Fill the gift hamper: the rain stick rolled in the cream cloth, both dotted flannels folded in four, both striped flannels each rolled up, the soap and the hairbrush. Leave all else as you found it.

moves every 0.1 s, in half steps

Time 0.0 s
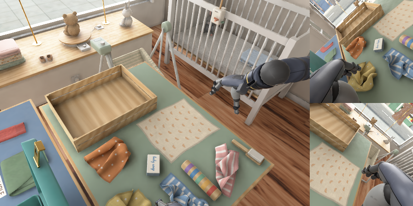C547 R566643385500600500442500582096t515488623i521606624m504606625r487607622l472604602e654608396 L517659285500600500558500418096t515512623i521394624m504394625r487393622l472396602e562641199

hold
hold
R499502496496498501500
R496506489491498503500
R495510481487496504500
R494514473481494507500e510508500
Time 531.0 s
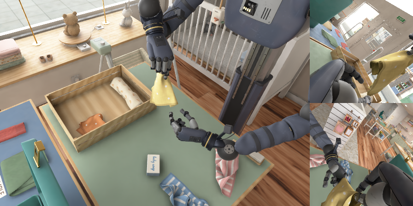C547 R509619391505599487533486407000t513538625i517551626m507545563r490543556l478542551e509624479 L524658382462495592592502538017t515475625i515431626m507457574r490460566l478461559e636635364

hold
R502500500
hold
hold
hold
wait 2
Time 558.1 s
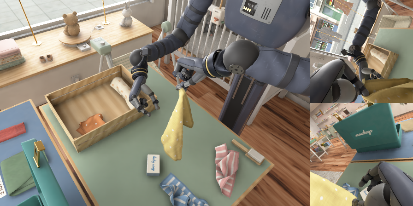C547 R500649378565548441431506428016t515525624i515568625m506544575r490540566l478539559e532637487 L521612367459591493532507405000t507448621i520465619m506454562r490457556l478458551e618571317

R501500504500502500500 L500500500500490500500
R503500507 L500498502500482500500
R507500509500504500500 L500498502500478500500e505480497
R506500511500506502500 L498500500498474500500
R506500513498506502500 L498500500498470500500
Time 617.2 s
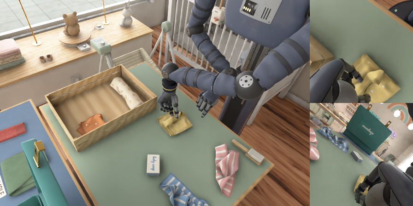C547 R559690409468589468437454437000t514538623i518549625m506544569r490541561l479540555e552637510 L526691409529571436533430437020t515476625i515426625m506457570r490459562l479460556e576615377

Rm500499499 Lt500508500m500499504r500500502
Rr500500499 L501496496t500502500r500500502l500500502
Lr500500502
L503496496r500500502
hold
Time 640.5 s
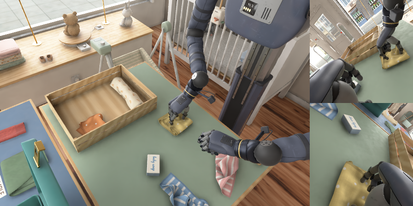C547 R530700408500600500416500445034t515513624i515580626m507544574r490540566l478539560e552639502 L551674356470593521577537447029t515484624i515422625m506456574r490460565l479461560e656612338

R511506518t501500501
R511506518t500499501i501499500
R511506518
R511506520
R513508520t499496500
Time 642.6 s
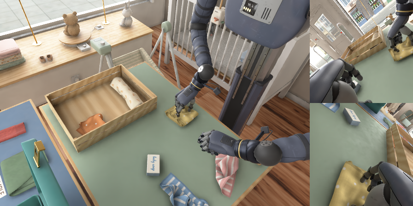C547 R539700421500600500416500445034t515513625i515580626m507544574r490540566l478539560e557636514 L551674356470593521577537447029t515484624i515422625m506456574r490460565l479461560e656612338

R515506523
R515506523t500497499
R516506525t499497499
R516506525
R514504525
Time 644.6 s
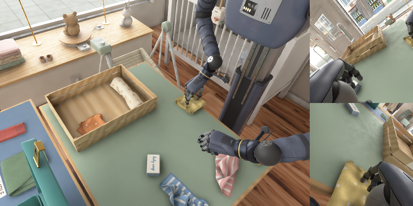C547 R552700441500600499416499445035t515512624i514581625m507544574r490540566l478539560e564626531 L551674356470593521577537447029t515484624i515422625m506456574r490460565l479461560e656612338

R502504502i500498499
Rt500501500
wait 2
R500498500500500500500
R500490500498500502500i501498501
R502482502497498506500
R504474503492498509500i500500501
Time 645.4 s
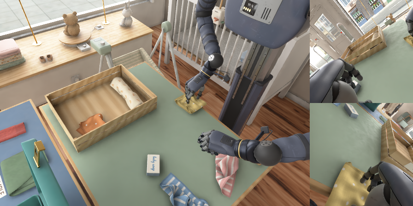C547 R552698441498600498417497445033t515513624i515579625m507544574r490540566l478539560e564625532 L551674356470593521577537447029t515484624i515422625m506456574r490460565l479461560e656612338

R505470505490496513500i500501500
R509476508485494516500
R514484514482494521500i500501500
R519488519480494523500
R522490524480494525500
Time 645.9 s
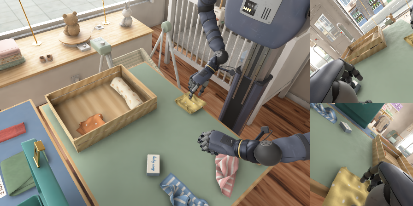C547 R555692444480596482422474443034t515513624i515580625m507544574r490540566l478539560e567620539 L551674356470593521577537447029t515484624i515422625m506456574r490460565l479461560e656612338

R526494529477492527500
R528494529477492527500
R526496529477492529500
R524498528475492528500
R522502524475492526500
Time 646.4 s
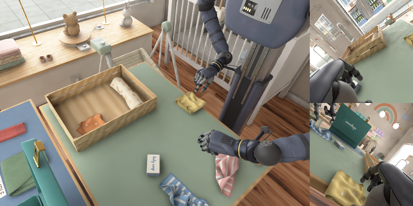C547 R561690451460583461437444447034t515513624i515580625m507544574r490540566l478539560e567617542 L551674356470593521577537447029t515484624i515422625m506456574r490460565l479461560e656612338

R521504522477492527500
R517510517477492527500
R515516517480492525500
R514524516480492525500
R514530516480492525500
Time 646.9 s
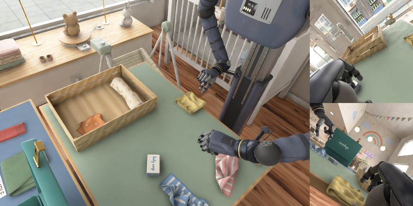C547 R565693455446561442457421457034t515513624i515580625m507544574r490540566l478539560e568622535 L551674356470593521577537447029t515484624i515422625m506456574r490460565l479461560e656612338

R510532512480494523500
R511532510483494519500
R507526507487496516500
R505520505492496511500
R504510503495498505500
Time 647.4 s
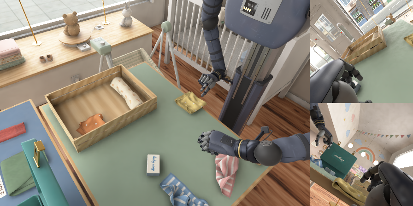C547 R567699457441545432471410466034t515513624i515580625m507544574r490540566l478539560e572631522 L551674356470593521577537447029t515484624i515422625m506456574r490460565l479461560e656612338

R500504502
hold
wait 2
R498502500
R496506497
R495508495
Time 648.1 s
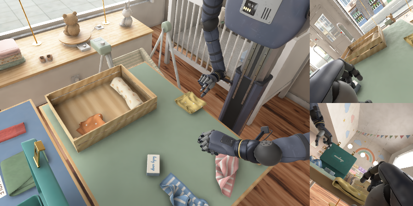C547 R567700457441544432471410467034t515513624i515580625m507544574r490540566l478539560e572632520 L551674356470593521577537447029t515484624i515422625m506456574r490460565l479461560e656612338

R493506493
R493506493
R493508493
R493506493
R493504493
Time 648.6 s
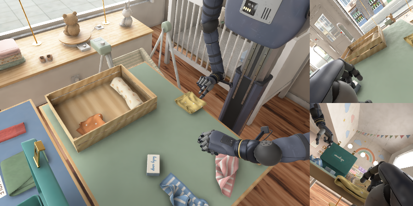C547 R565702455441544432471410467034t515513624i515580625m507544574r490540566l478539560e572633518 L551674356470593521577537447029t515484624i515422625m506456574r490460565l479461560e656612338

R493502493
R491502492
R491502492
R491500490
R493500491
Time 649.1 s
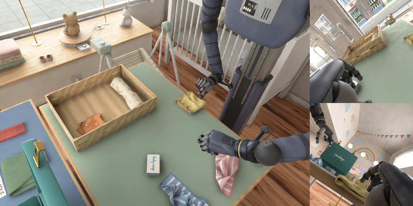C547 R563702453441544432471410466034t515513624i515580625m507544574r490540566l478539560e571634517 L551674356470593521577537447029t515484624i515422625m506456574r490460565l479461560e656612338

R491500490
R491500490
R491500492
R493500493
R493500493
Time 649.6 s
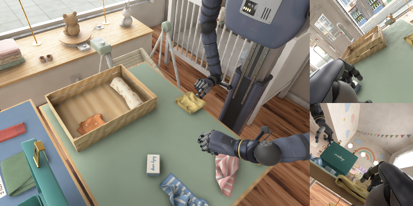C547 R561702450441544432471410467034t515513624i515580625m507544574r490540566l478539560e569634517 L551674356470593521577537447029t515484624i515422625m506456574r490460565l479461560e656612338

R493500491
R493500491
R493500493
R495500495
hold
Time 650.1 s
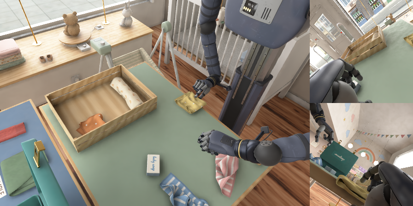C547 R559702448441544432471410467034t515513624i515580625m507544574r490540566l478539560e569634516 L551674356470593521577537447029t515484624i515422625m506456574r490460565l479461560e656612338

hold
Rt500501500i500499500
Rt500505500i500495500
hold
Rt500505500i500495500
Rt500504500i500495500
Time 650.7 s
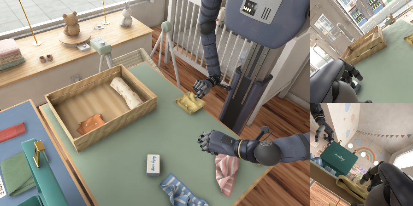C547 R559702448441544432471410467026t515518624i515574626m507544574r490540566l478539560e569634516 L551674356470593521577537447029t515484624i515422625m506456574r490460565l479461560e656612338

Rt500504500i500495500
Rt500503500i500495500
Rt500504500i500494500
Rt500504500i500494500
Rt500504500i500494500
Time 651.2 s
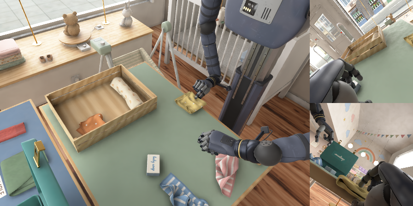C547 R559702448441544432471410467017t515523624i515567626m507544574r490540566l478539560e569634516 L551674356470593521577537447029t515484624i515422625m506456574r490460565l479461560e656612338

Rt500504500i500494500
Rt500504500i500494500
Rt500504500i501494500
Rt500504500i501494500
Rt500504500i501494500
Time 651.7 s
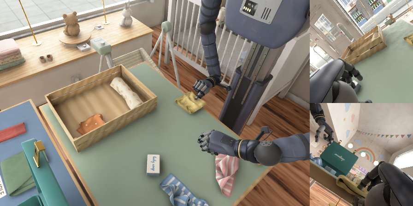C547 R559702448441544432471410467006t515530624i516557626m507544574r490540566l478539560e569634516 L551674356470593521577537447029t515484624i515422625m506456574r490460565l479461560e656612338

Rt500505500i501494500
Rt500505500i501494499
Rt500505500i501493498
Rt500505500i501494498
Rt500506500
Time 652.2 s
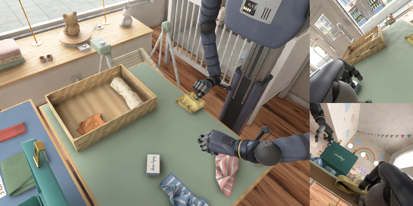C547 R559702448441544432471410467000t515534625i517551625m507544574r490540566l478539560e569634516 L551674356470593521577537447029t515484624i515422625m506456574r490460565l479461560e656612338

Rt500507499i500496499
Ri499500500
Rt501509497i501493498m500500499l501500499
Rt501516495i502486495m500500497r500500497l501500497
Rt502520493i503482493
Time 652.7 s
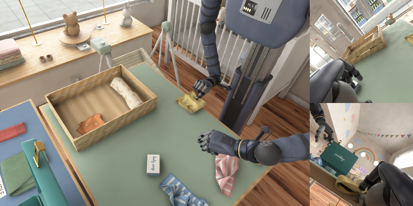C547 R559702448441544432471410467000t515536625i517551626m507544572r490540564l479539558e569634516 L551674356470593521577537447029t515484624i515422625m506456574r490460565l479461560e656612338

Rm500500497r500500497l501500497
Rt502521493m500500497r500500497l501501497
Ri502483493m500500497r500500497
Rm500500497r500500497l500500498
Rt501522493m500500497r500500497l500500498
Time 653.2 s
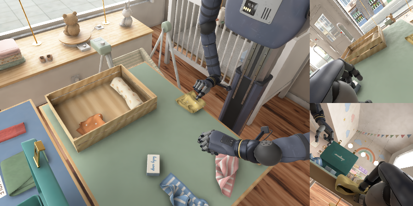C547 R559702448441544432471410467000t515536625i517551625m507544568r490540560l479539554e569634516 L551674356470593521577537447029t515484624i515422625m506456574r490460565l479461560e656612338

Rm500500497l500500498
Ri503482492m500500497r500501498l500501498
Rm500500497
Rm500501498l500501499
Rm500501498r499501499l500501499
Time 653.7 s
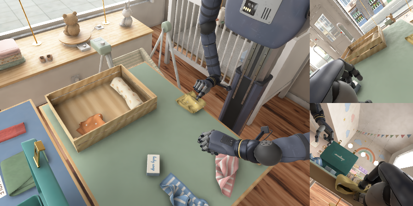C547 R559702448441544432471410467000t516538625i519553626m507544564r491540557l479540552e569634516 L551674356470593521577537447029t515484624i515422625m506456574r490460565l479461560e656612338

hold
Rr499501499l500501499
Rr500502499
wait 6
R500494500
R500488500502500498500
R498482500
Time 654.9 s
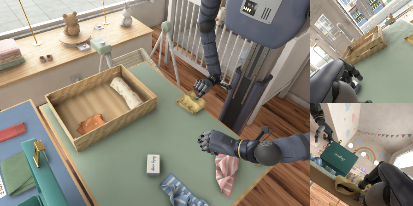C547 R559701448441545433471411466000t516538625i519553626m507545562r490543556l478542551e568633518 L551674356470593521577537447029t515484624i515422625m506456574r490460565l479461560e656612338

R498478498502502498500
R496472497502502498500
R496466497502502498500
R494464497502502498500
R493464495502502498500
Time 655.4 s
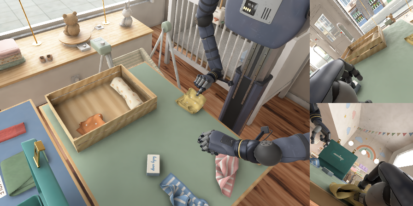C547 R558693447441548435468412464000t516538625i519553626m507545562r490543556l478542551e565629526 L551674356470593521577537447029t515484624i515422625m506456574r490460565l479461560e656612338

R487464492502504498500
R485464491502504498500
R482462489500502498500
R480460489500502498500
R478460488502504498500e492482525
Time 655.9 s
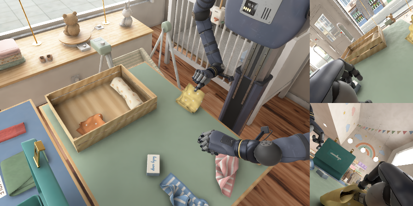C547 R554684445440550437466413464000t516538625i519553626m507545562r490543556l478542551e561625533 L551674356470593521577537447029t515484624i515422625m506456574r490460565l479461560e656612338

R478458488502502498500e494482523
R476456486502502498500e486482522
R472456485503502496500e483484519
R468456483503502496500
R466456482503502496500
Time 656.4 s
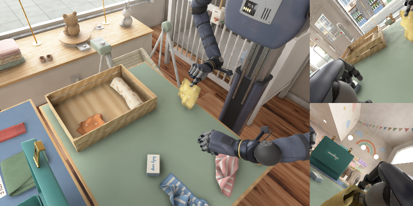C547 R547672441441554440462416462000t516538625i519553626m507545562r490543556l478542551e558620538 L551674356470593521577537447029t515484624i515422625m506456574r490460565l479461560e656612338

R465456480502502498500
R463458480502502498500
R463462480502502498500
R461466479502502498500
R459470477502502498500
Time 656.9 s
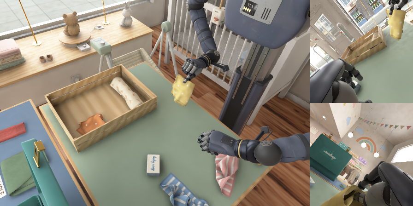C547 R536661435441557443460418460000t516538625i519553626m507545562r490543556l478542551e553618541 L551674356470593521577537447029t515484624i515422625m506456574r490460565l479461560e656612338

R455472476500502498500
R453474476500504498500
R451474476502504498500
R453478476502502498500
R459482477500502498500
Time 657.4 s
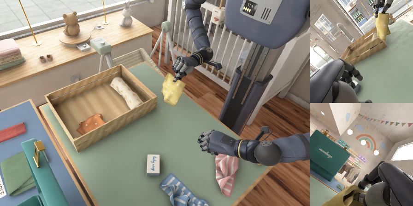C547 R524655428440559445457419460000t516538625i519553626m507545562r490543556l478542551e549618540 L551674356470593521577537447029t515484624i515422625m506456574r490460565l479461560e656612338

R466488482
R476492488
R487494494
R496498497
hold
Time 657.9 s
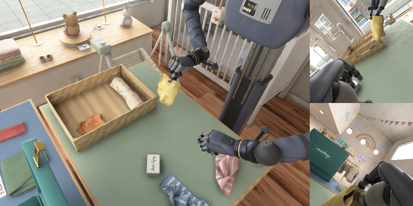C547 R519653426440559445457419460000t516538625i519553626m507545562r490543556l478542551e547619538 L551674356470593521577537447029t515484624i515422625m506456574r490460565l479461560e656612338

hold
hold
hold
hold
hold
